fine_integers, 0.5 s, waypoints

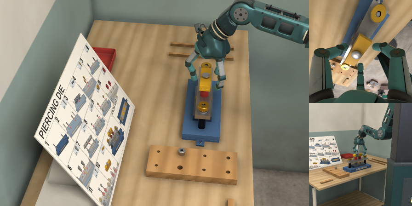R 509 180 937, 0 0 -100, -82 -57 0, 70, tips 0 -43 153, 37 22 153, -37 22 153. Base. Camera -131 1168 1849, 49 -57 -66, -75 -66 0
50946,18024,93735,27797,-14613,-51,6970,0,-4338,15270,3728,2152,15255,-3726,2151,15255,0,0,0

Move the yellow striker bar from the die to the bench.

50886,18015,93815,27835,-14633,33,4362,0,-2889,15274,2493,1474,15258,-2491,1473,15259,-3,0,0
